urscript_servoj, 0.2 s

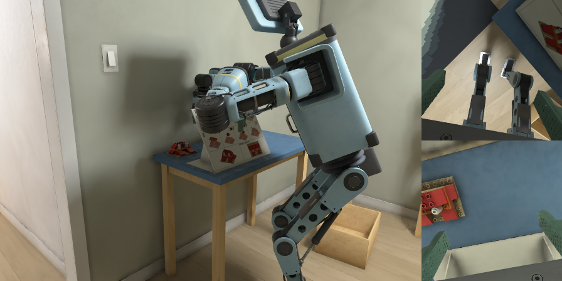R joints 108 53 -88 100 84 -86 81, 517 -293 162, 1 0 -100, -56 -83 0, 110. L joints 95 28 -67 143 88 -112 111, 279 107 228, 0 0 -100, 0 -100 0, 110. Torso joints 410. Base. Camera 193 1333 492, 16 -95 -26, -99 -17 1
servoj([1.8922, 0.9195, -1.5394, 1.7443, 1.4713, -1.5033, 1.4212]) # right
rq_move(0) # right
servoj([1.6509, 0.4897, -1.1697, 2.4946, 1.5350, -1.9617, 1.9299]) # left
rq_move(0) # left
set_torso([0.410])
set_base([0.000, 0.000, 0.0000])

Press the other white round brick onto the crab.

halt
